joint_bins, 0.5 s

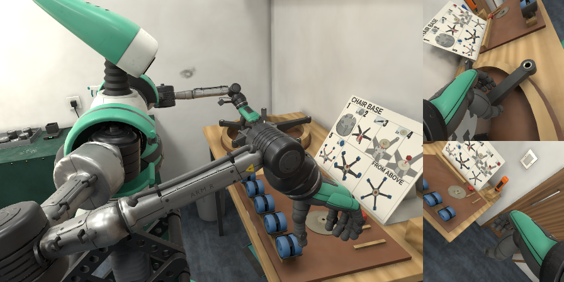R joints 87 111 -67 121 103 -63 -4, 387 -427 263, -2 0 -100, 97 26 -1, 49, tips 15 15 124, 21 79 125, 4 79 125, -13 80 122, -28 81 109. L joints 53 66 -45 67 108 -72 -72, 522 437 64, 0 0 -100, -49 87 0, 49, tips 15 -15 124, 21 -79 125, 4 -79 125, -12 -80 122, -28 -81 109. Torso joints 237. Base. Camera 167 -798 637, 13 90 -41, 98 -18 -9

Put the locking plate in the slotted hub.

128 128 128 128 128 128 128 132 128 128 128 128 128 128 128 128 128 128 128 128 128 128 128 139 134 134 138 126 114 142 130 128 128 128 128 128 128 128 128 128 128 128 128 128 128 128 128 128 128 128
